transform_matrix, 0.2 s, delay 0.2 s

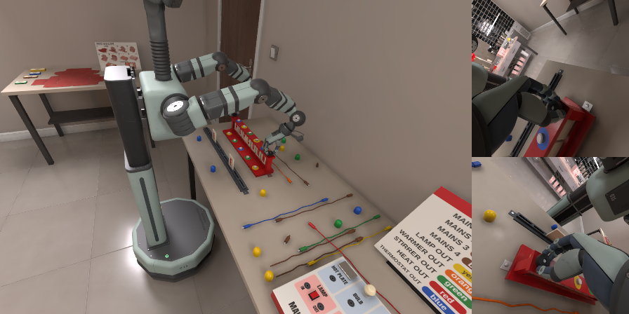R 479 -219 127, 0 0 -100, -95 32 0, 19, tips 12 21 105, 20 53 106, 5 52 105, -8 36 47. L 477 222 122, 1 0 -100, 96 -30 0, 17, tips 13 -18 104, 20 -45 106, 5 -50 105, -9 -36 47. Base. Camera -46 -906 714, 36 72 -60, 91 -40 7
right matrix: -0.317 -0.948 -0.002 0.479 -0.948 0.317 0.004 -0.219 -0.003 0.003 -1.000 0.127; gripper: 0.019; thumb: 0.012 0.021 0.105; index: 0.020 0.053 0.106; middle: 0.005 0.052 0.105; ring: -0.008 0.036 0.047
left matrix: 0.296 0.955 0.006 0.477 0.955 -0.297 0.003 0.222 0.005 0.005 -1.000 0.122; gripper: 0.017; thumb: 0.013 -0.018 0.104; index: 0.020 -0.045 0.106; middle: 0.005 -0.050 0.105; ring: -0.009 -0.036 0.047
base: 0.000 0.000 0.000

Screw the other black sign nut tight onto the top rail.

right matrix: -0.313 -0.950 -0.001 0.479 -0.950 0.313 0.005 -0.219 -0.004 0.003 -1.000 0.129; gripper: 0.021; thumb: 0.012 0.020 0.105; index: 0.020 0.054 0.105; middle: 0.004 0.052 0.105
left matrix: 0.302 0.953 0.006 0.476 0.953 -0.302 -0.003 0.217 -0.001 0.006 -1.000 0.123; gripper: 0.019; thumb: 0.013 -0.017 0.104; index: 0.020 -0.046 0.106; middle: 0.004 -0.050 0.105
